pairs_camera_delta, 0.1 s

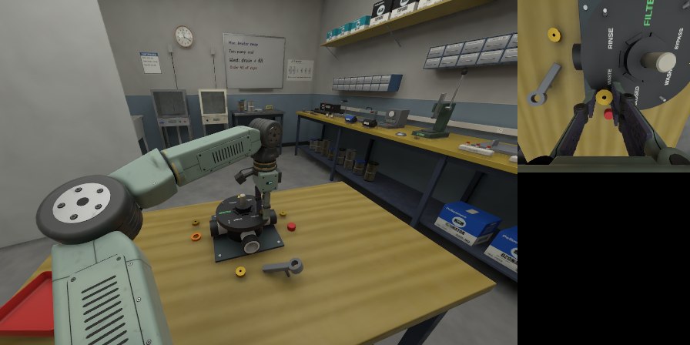R 17 120 570, 0 91 42, -28 -41 87, 24. Base. Camera 468, 0 -90 -43

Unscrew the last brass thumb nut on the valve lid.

position x=+0 y=+0 z=+0 rotation rx=+0.0 ry=+21.3 rz=+10.0 grip=+11 | base forward=+0 left=+0 turn_left=+0.0
